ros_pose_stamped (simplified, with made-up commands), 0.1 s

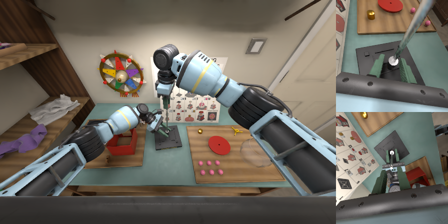R 525 6 288, 1 0 -100, -97 26 -1, 26. L 527 3 57, -25 -73 -63, -94 33 0, 38. Base. Head 0 44. Camera 120 0 628, 72 0 -70, 0 -100 0
right_pose: {position: {x: 0.5251, y: 0.0057, z: 0.2881}, orientation: {x: -0.609, y: 0.793, z: -0.001, w: 0.004}}
right_gripper: {position: 0.0263}
left_pose: {position: {x: 0.5271, y: 0.0035, z: 0.0570}, orientation: {x: 0.523, y: -0.737, z: 0.248, w: 0.348}}
left_gripper: {position: 0.0379}
base: {forward: 0.0000, left: 0.0000, turn_left: 0.000}
head: {pan: 0.000, tilt: 0.770}

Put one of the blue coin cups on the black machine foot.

right_pose: {position: {x: 0.5260, y: 0.0036, z: 0.2889}, orientation: {x: -0.621, y: 0.784, z: -0.002, w: 0.009}}
left_pose: {position: {x: 0.5281, y: 0.0061, z: 0.0626}, orientation: {x: 0.524, y: -0.737, z: 0.248, w: 0.348}}
